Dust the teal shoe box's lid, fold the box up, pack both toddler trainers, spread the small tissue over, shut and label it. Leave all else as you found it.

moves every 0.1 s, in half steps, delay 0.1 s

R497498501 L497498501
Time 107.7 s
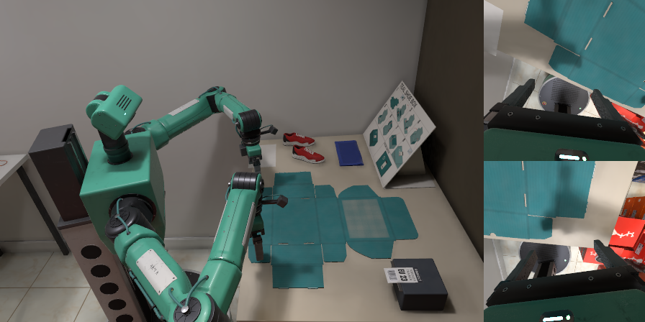C534 R487703443501600500520500402110e459663355 L489705538501600500520500402110e452664623

R497496501 L497496501
R499488502e503490502 L499488502e500492500
R499478502e503480502 L499480502e500482500
R497470501e502470501 L497470501e500472500
R497462501e502464501 L497462501e500466500
R497452501e503460502 L497452501e501460498
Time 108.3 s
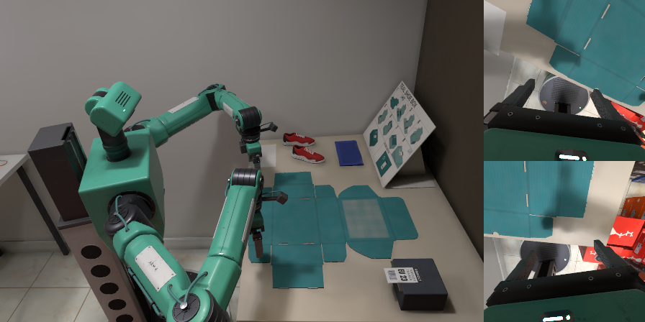C534 R487699443501600500520500402110e459659355 L489702538501600500520500402110e452660623

R497444501e505456503 L497446501e501454498
R497448501e503454502 L497448501e500454500
R499452502e503454502 L499452502e500456500
R499454502e503456502 L499456502e500458500
R496454502e503456502 L499456502e500458500
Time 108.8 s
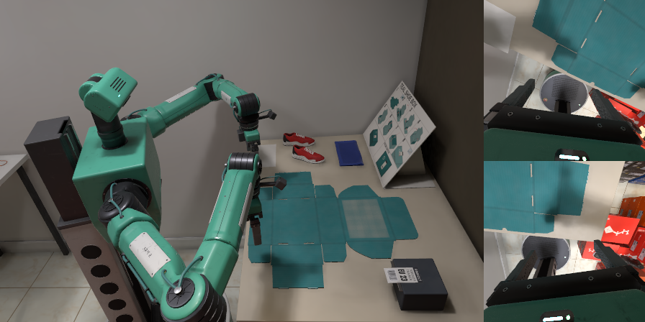C534 R487686442501600500520500402110e459648355 L489689538501600500519500402110e452648622

R496456502e503458502 L496454502e500458500
R497458501e503458502 L496456502e500460500
R497456501e502458501 L497456501e500460500
R497460501e502460501 L497462501e501464498
R499458502e503460502 L497460501e501462498
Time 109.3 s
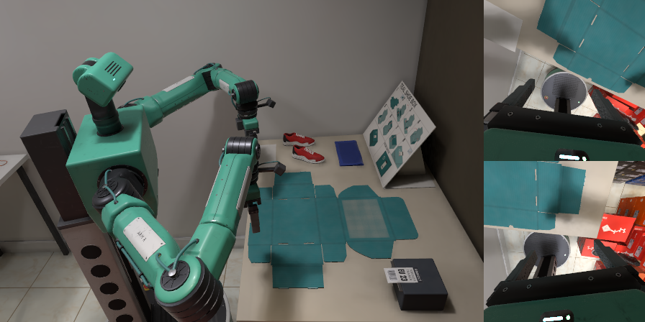C534 R487675443501600500520500402110e459636355 L489677538501600500519500402110e452637623

R499458502e503460502 L499460502e500462500
R497460501e503462502 L499458502e500462500
R497458501e503460502 L497456501e500460500
R497456501e503458502 L497456501e500460500
R496454502e503458502 L497456501e500460500
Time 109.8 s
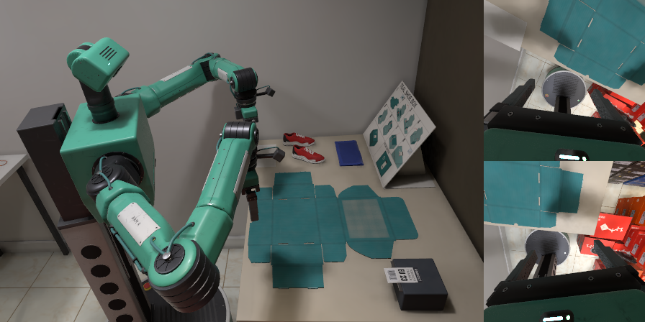C534 R487664442501600500520500402110e459625355 L489666538501600500520500402110e452626622

R496458502e503460502 L496460502e500462500
R499456502e503458502 L496456502e500460500
R499458502e503460502 L499458502e500462500
R497464501e503464502 L499464502e501466498
R497458501e503460502 L497460501e501462498
